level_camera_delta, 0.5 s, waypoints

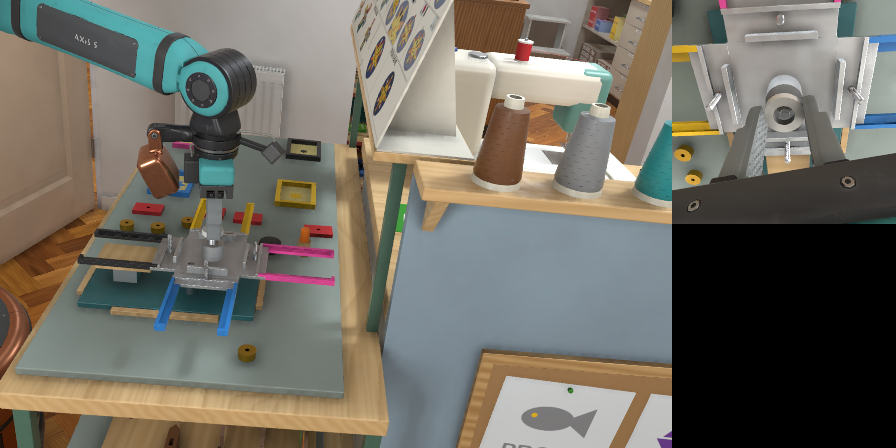R -132 493 903, 0 100 0, 20 0 -98, 31. Camera 620, 5 46 89, 99 -11 0

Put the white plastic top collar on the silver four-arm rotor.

R500516500500500500469
